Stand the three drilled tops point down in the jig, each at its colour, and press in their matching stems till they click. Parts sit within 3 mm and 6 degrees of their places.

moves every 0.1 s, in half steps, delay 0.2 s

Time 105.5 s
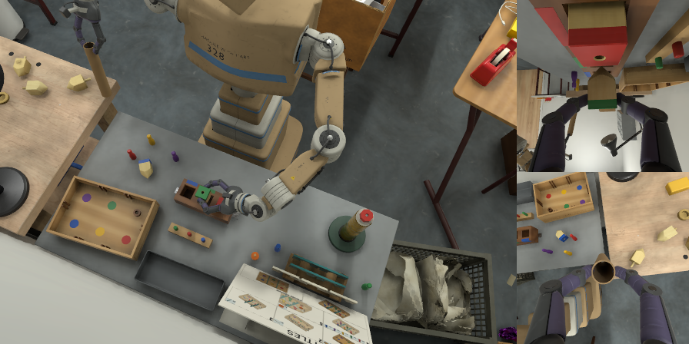C569 R379748444483588456415510552027t500478645i500522646e390695531 L466803344421551534461500408031t500524645i500476646e556752366

L502528501
L503520502
L503514502
L503508502
hold
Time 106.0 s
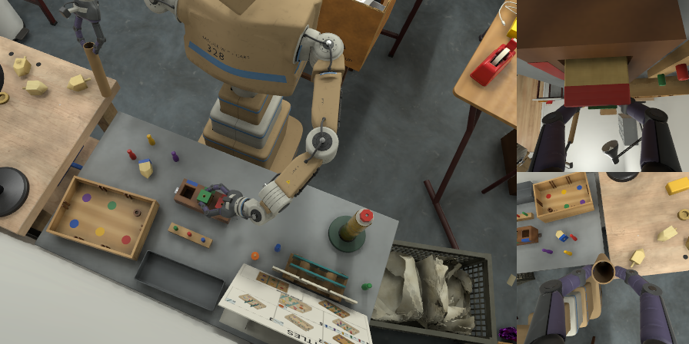C569 R379748444483588456415510552027t500478645i500522646e390695531 L466811343421552534461500408031t500524645i500476646e554756367

L500500503
L500498503
hold
Lt500483494i500526490
Lt500494499i500509498
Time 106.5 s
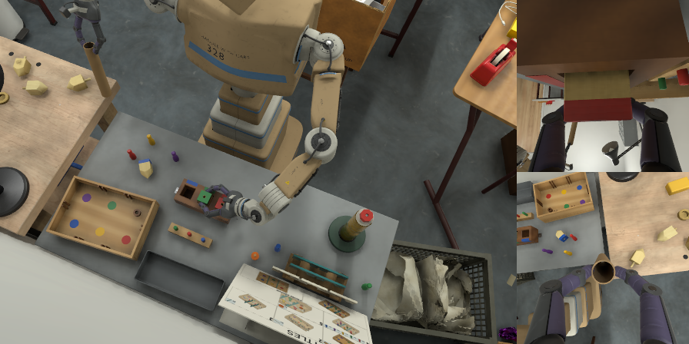C569 R379748444483588456415510552027t500478645i500522646e390695531 L466812343421552534461500408031t500524645i500476646e553756367

Lt500501500i500499500
Lt500503500i500497500
Lt500505500i500495500
Lt500507500i500494500
hold
Lt500503500
L504494501
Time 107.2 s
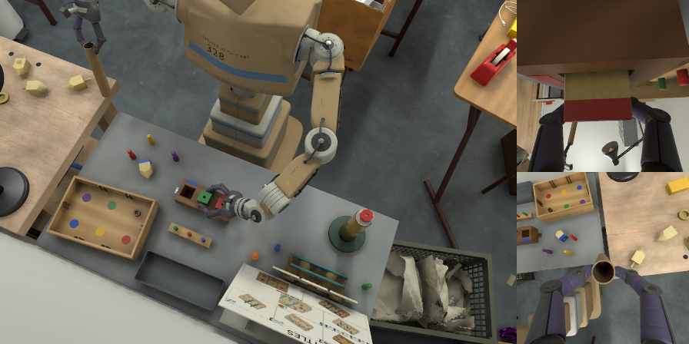C569 R379748444483588456415510552027t500478645i500522646e390695531 L466812343421552533461500408046t500532646i500469646e553756367

L515476496
L530456497
L540436520
L544426548
L542426571
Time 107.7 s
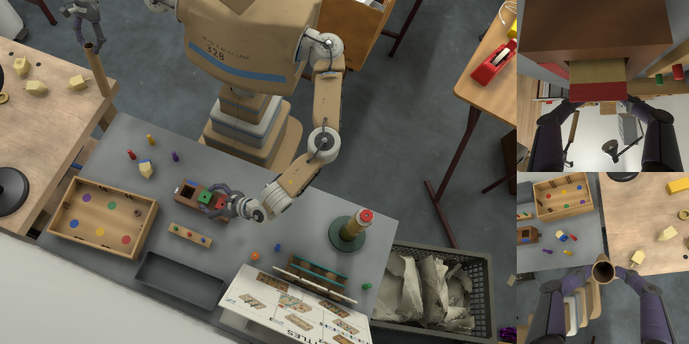C569 R379748444483588456415510552027t500478645i500522646e390695531 L469806343421552533461499408048t500532646i500468646e561753366

L538430586
L534434592
L532438591503502500500
L528446580e551486518
L521458563
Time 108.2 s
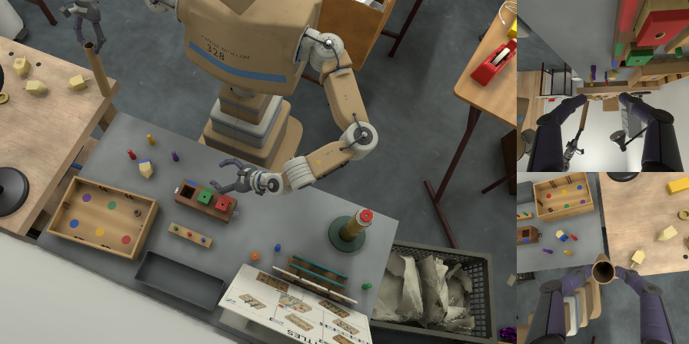C569 R379748444483588456415510552027t500478645i500522646e390695531 L479787364421552532462499408048t500532646i500468646e584751370

L513476537
hold
hold
hold
hold
